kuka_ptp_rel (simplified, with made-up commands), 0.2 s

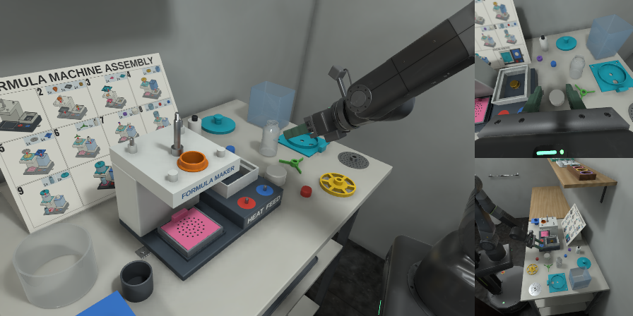R joints 12 16 125 18 -13 -12, 448 -164 166, 74 -23 -63, -32 -95 -3, 48. Torso joints 425. Base. Camera 286 524 516, 34 -77 -54, -88 -46 9

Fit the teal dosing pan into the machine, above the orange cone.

PTP_REL {A1 6.36, A2 2.20, A3 -3.93, A4 -3.26, A5 7.97, A6 1.78}
